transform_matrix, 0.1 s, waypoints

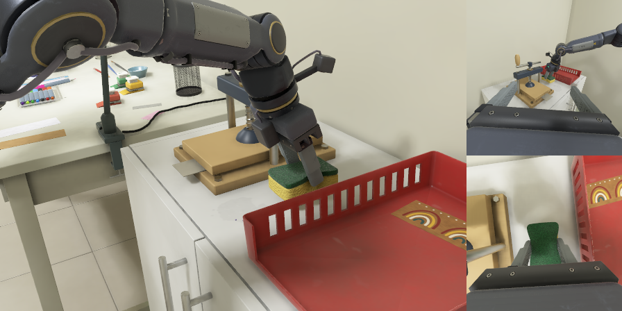R 674 -160 51, 34 -1 -94, -3 -100 0, 51. L 426 198 210, 64 -76 -7, -76 -64 -1, 110. Camera 287 -719 396, 39 82 -42, 89 -46 -7
right matrix: 0.938 -0.030 0.345 0.674 -0.027 -1.000 -0.014 -0.160 0.345 0.004 -0.939 0.051; gripper: 0.051
left matrix: 0.036 -0.765 0.643 0.426 -0.063 -0.644 -0.762 0.198 0.997 -0.013 -0.072 0.210; gripper: 0.110

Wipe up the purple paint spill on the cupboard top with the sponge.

right matrix: 0.936 -0.011 0.353 0.679 -0.009 -1.000 -0.005 -0.160 0.353 0.002 -0.936 0.052; gripper: 0.050
left matrix: 0.035 -0.765 0.643 0.426 -0.063 -0.644 -0.763 0.198 0.997 -0.014 -0.071 0.210
